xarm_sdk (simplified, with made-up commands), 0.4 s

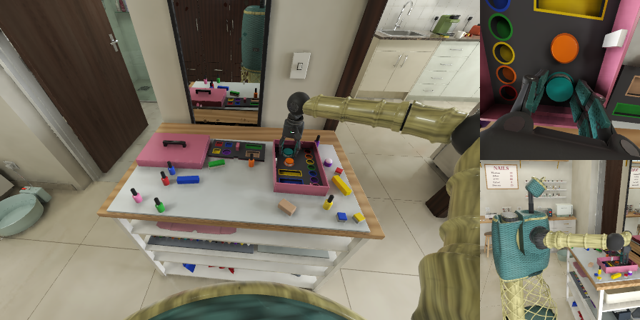R 784 -316 50, 0 0 -100, 39 92 0, 52. Base. Head -7 43. Camera 133 -11 617, 73 -9 -68, -12 -99 0
arm.set_servo_cartesian([784.1, -315.8, 49.6, -179.8, -0.2, 157.1])
arm.set_gripper_position(397)
base.move(0.0, 0.0, 0.0)
head.move(-6.8, 42.7)

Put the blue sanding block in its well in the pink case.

arm.set_servo_cartesian([784.9, -316.0, 55.2, -179.8, -0.1, 157.1])
